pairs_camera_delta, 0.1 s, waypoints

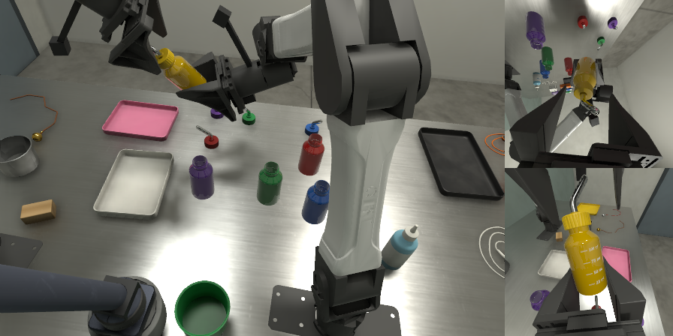R -127 -153 600, -94 28 18, -16 -86 49, 43. L -156 -192 538, 68 29 68, 2 -93 37, 75. Camera 527, 4 -67 -74

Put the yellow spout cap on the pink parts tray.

R: position x=+0 y=+0 z=-1 rotation rx=-0.1 ry=-0.1 rz=+0.2 grip=-5 | L: position x=+1 y=+3 z=+1 rotation rx=+8.7 ry=+6.3 rz=+14.9 grip=-1
